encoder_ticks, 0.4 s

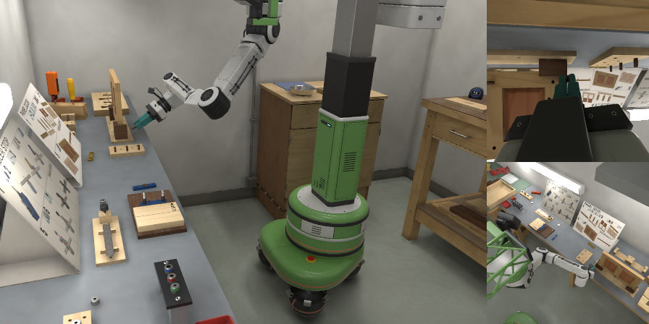R joints -38 49 103 115 9 -89 89, 809 -175 70, 83 8 -55, -19 97 -15, 7. Torso joints 504. Base. Camera 1001 1582 622, -33 -86 -38, -94 35 4
1616,2600,3222,3352,2152,1034,3059,7,504,0,0,2048

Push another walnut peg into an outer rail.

1675,2620,3312,3330,2329,1029,3043,0,504,0,0,2048
